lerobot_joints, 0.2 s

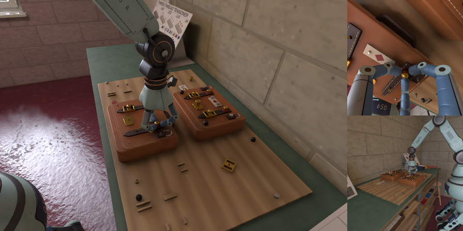R joints 7 22 114 2 36 94, 426 -50 76, 0 1 -100, -21 -98 -1, 19, tips 0 -17 132, 16 8 132, -15 9 132. Torso joints 279. Base. Camera 146 -437 503, 52 58 -63, 76 -65 3
{"j1.pos": 6.8, "j2.pos": 21.6, "j3.pos": 114.1, "j4.pos": 2.3, "j5.pos": 36.5, "j6.pos": 93.7, "grip.pos": 13, "thumb_x.pos": 0.0, "thumb_y.pos": -17.2, "thumb_z.pos": 131.6, "index_x.pos": 15.7, "index_y.pos": 7.8, "index_z.pos": 132.2, "middle_x.pos": -14.6, "middle_y.pos": 8.9, "middle_z.pos": 132.0, "t1.pos": 278.6, "forward.pos": 0.0, "left.pos": 0.0, "turn_left.pos": 0.0}

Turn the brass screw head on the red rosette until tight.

{"j1.pos": 6.8, "j2.pos": 21.6, "j3.pos": 114.1, "j4.pos": 2.4, "j5.pos": 36.5, "j6.pos": 66.5, "grip.pos": 14, "thumb_x.pos": 0.0, "thumb_y.pos": -17.5, "thumb_z.pos": 131.7, "index_x.pos": 15.6, "index_y.pos": 8.5, "index_z.pos": 132.2, "middle_x.pos": -15.1, "middle_y.pos": 9.1, "middle_z.pos": 132.2, "t1.pos": 278.6, "forward.pos": 0.1, "left.pos": 0.1, "turn_left.pos": 0.0}
